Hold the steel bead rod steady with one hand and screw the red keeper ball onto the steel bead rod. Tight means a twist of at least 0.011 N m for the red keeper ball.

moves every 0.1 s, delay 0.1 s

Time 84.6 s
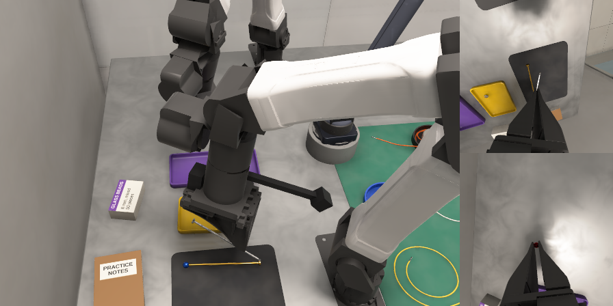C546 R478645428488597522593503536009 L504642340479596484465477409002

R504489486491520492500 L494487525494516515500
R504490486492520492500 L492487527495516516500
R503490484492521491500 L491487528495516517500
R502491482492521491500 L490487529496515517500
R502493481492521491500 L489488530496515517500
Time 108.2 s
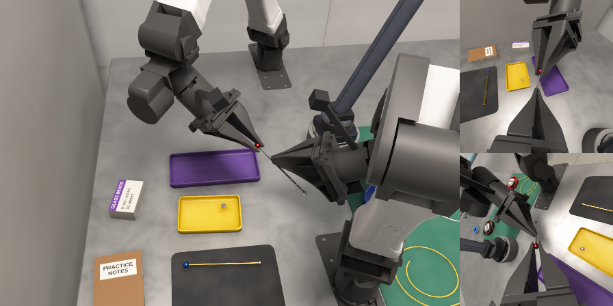C546 R514627376570564468434541437009 L520633375419555519531513594002

hold
R500499499499500500527
hold
R501499499
hold
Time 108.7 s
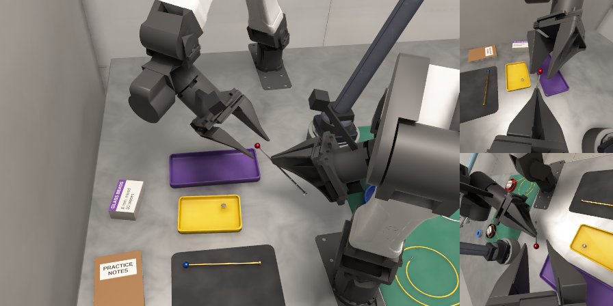C546 R514627376570564468434542438036 L520633375419555519531513594002

R501499499497498502500
R500499499483485508500
R500500499468471515500
R501500498457461520500
R500501499453457522500
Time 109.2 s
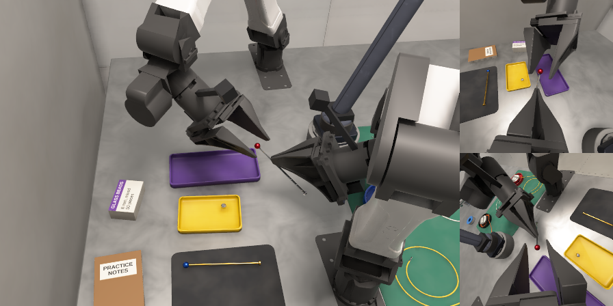C546 R515627376570564468451511414036 L520633375419555519531513594002

R498501500452456522500
R498502500452456522500
R500502500452456522500
R501502500452455522500
R501501500451455522500
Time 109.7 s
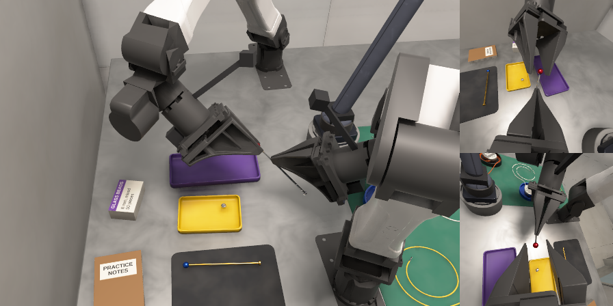C546 R514627376570564467512445417036 L520633375419555519531513594002

R500501499451455522500
R500501500452455522500
R501501499452455522500
R501502499452455522500
R501500500451455522500
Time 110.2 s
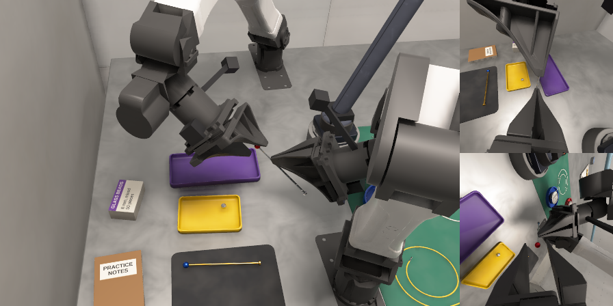C546 R514628376570564468567426498036 L520633375419555519531513594002

R501497500451456522500
R501495500451456522500
R501496499450455523500
R501498499450455523500
R501499500451455522500
